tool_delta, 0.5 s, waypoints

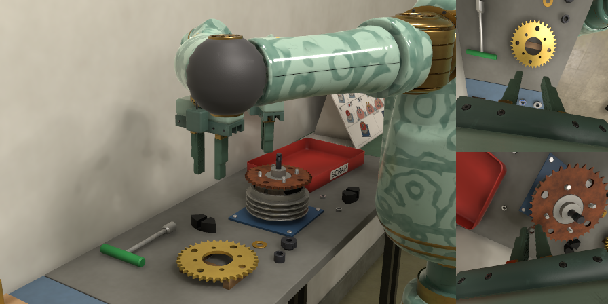R 91 418 1291, 0 100 0, 18 0 -98, 12. L -30 351 953, 0 100 0, 83 0 -56, 34. Base. Camera 1402, 0 32 95, 100 0 0

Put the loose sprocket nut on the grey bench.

R487451544500499617496 L500500500 B500500500
